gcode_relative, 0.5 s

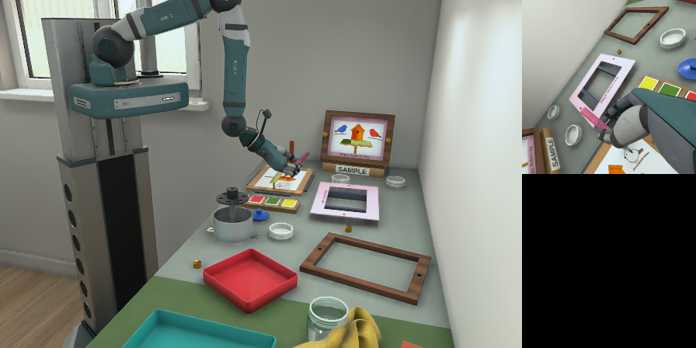R 400 405 99, 9 93 -36, 74 -30 -60, 10, tips 15 34 125, 24 58 125, 6 59 125. Base. Camera 1226 -539 507, -68 65 -34, 69 72 0

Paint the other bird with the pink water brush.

G91 G1 X-2.4 Y11.5 Z-16.3 A0.0 B0.0 C1.0 S0.0
